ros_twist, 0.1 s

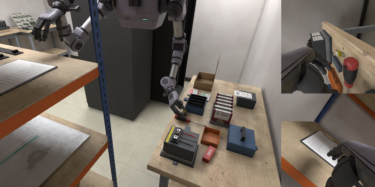R 536 -224 543, 26 -1 -97, 97 5 26, 96, tips 15 -12 123, 26 105 124, 5 106 125, -16 106 122, -40 102 103. L 208 374 71, 6 84 -54, -100 8 0, 46, tips 15 -17 125, 23 -77 125, 5 -77 125, -11 -40 66, -27 -38 60. Base. Camera 1144 476 755, -79 -33 -52, -39 92 0

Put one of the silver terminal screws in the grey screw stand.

right_twist: {linear: {x: 0.000, y: 0.000, z: 0.000}, angular: {x: 0.00, y: 0.00, z: 0.00}}
right_gripper: {position: 0.096}
right_thumb: {thumb_x: 0.000, thumb_y: 0.000, thumb_z: 0.000}
right_index: {index_x: 0.000, index_y: 0.000, index_z: 0.000}
right_middle: {middle_x: 0.000, middle_y: 0.000, middle_z: 0.000}
right_ring: {ring_x: 0.000, ring_y: 0.000, ring_z: 0.000}
right_little: {little_x: 0.000, little_y: 0.000, little_z: 0.000}
left_twist: {linear: {x: 0.000, y: 0.000, z: 0.000}, angular: {x: 0.00, y: 0.00, z: 0.00}}
left_gripper: {position: 0.046}
left_thumb: {thumb_x: 0.000, thumb_y: 0.000, thumb_z: 0.000}
left_index: {index_x: 0.000, index_y: 0.000, index_z: 0.000}
left_middle: {middle_x: 0.000, middle_y: 0.000, middle_z: 0.000}
left_ring: {ring_x: 0.000, ring_y: 0.000, ring_z: 0.000}
left_little: {little_x: 0.000, little_y: 0.000, little_z: 0.000}
cmd_vel: {linear: {x: 0.000, y: 0.000}, angular: {z: 0.00}}
